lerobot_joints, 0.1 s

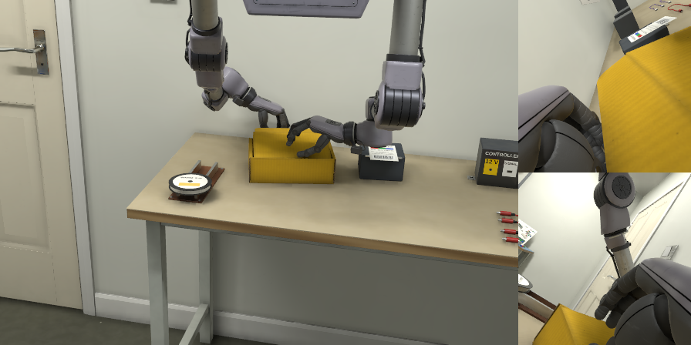R joints -21 -2 97 84 -75 -101, 254 -7 102, 15 70 -70, 20 67 71, 26, tips 15 28 124, 22 68 125, 5 68 125, -13 68 122, -33 69 109. L joints 25 1 32 -124 68 73, 471 48 49, -8 -23 -97, -17 96 -21, 7, tips 15 -36 124, 21 -58 125, 5 -58 125, -12 -58 122, -31 -59 110. Torso joints 621. Base. Camera -1486 43 777, 92 3 -40, 4 -100 3
{"right_j1.pos": -21.3, "right_j2.pos": -1.9, "right_j3.pos": 96.8, "right_j4.pos": 84.1, "right_j5.pos": -74.8, "right_j6.pos": -100.8, "right_grip.pos": 27, "right_thumb_x.pos": 15.4, "right_thumb_y.pos": 27.7, "right_thumb_z.pos": 124.1, "right_index_x.pos": 22.4, "right_index_y.pos": 68.2, "right_index_z.pos": 125.1, "right_middle_x.pos": 5.0, "right_middle_y.pos": 68.2, "right_middle_z.pos": 125.0, "right_ring_x.pos": -12.7, "right_ring_y.pos": 68.5, "right_ring_z.pos": 121.5, "right_little_x.pos": -32.7, "right_little_y.pos": 69.1, "right_little_z.pos": 109.4, "left_j1.pos": 25.3, "left_j2.pos": 0.7, "left_j3.pos": 31.6, "left_j4.pos": -124.0, "left_j5.pos": 68.1, "left_j6.pos": 73.4, "left_grip.pos": 7, "left_thumb_x.pos": 15.1, "left_thumb_y.pos": -36.1, "left_thumb_z.pos": 124.3, "left_index_x.pos": 21.4, "left_index_y.pos": -57.8, "left_index_z.pos": 125.1, "left_middle_x.pos": 5.0, "left_middle_y.pos": -57.7, "left_middle_z.pos": 125.4, "left_ring_x.pos": -11.8, "left_ring_y.pos": -58.3, "left_ring_z.pos": 121.6, "left_little_x.pos": -30.5, "left_little_y.pos": -58.8, "left_little_z.pos": 109.7, "t1.pos": 621.0, "forward.pos": 0.0, "left.pos": 0.0, "turn_left.pos": 0.0}

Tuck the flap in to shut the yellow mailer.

{"right_j1.pos": -21.1, "right_j2.pos": -1.9, "right_j3.pos": 96.0, "right_j4.pos": 84.1, "right_j5.pos": -74.6, "right_j6.pos": -101.3, "right_grip.pos": 43, "right_thumb_x.pos": 11.5, "right_thumb_y.pos": 11.3, "right_thumb_z.pos": 125.4, "right_index_x.pos": 22.5, "right_index_y.pos": 68.3, "right_index_z.pos": 125.1, "right_middle_x.pos": 5.0, "right_middle_y.pos": 68.2, "right_middle_z.pos": 125.0, "right_ring_x.pos": -12.9, "right_ring_y.pos": 68.5, "right_ring_z.pos": 121.5, "right_little_x.pos": -32.7, "right_little_y.pos": 69.0, "right_little_z.pos": 109.4, "left_j1.pos": 24.6, "left_j2.pos": 0.8, "left_j3.pos": 34.1, "left_j4.pos": -124.6, "left_j5.pos": 69.1, "left_j6.pos": 75.0, "left_grip.pos": 7, "left_thumb_x.pos": 15.0, "left_thumb_y.pos": -35.7, "left_thumb_z.pos": 125.0, "left_index_x.pos": 21.3, "left_index_y.pos": -57.8, "left_index_z.pos": 125.1, "left_middle_x.pos": 5.0, "left_middle_y.pos": -57.5, "left_middle_z.pos": 125.4, "left_ring_x.pos": -12.0, "left_ring_y.pos": -58.2, "left_ring_z.pos": 121.7, "left_little_x.pos": -30.8, "left_little_y.pos": -59.5, "left_little_z.pos": 109.7, "t1.pos": 620.6, "forward.pos": 0.1, "left.pos": 0.2, "turn_left.pos": 0.0}
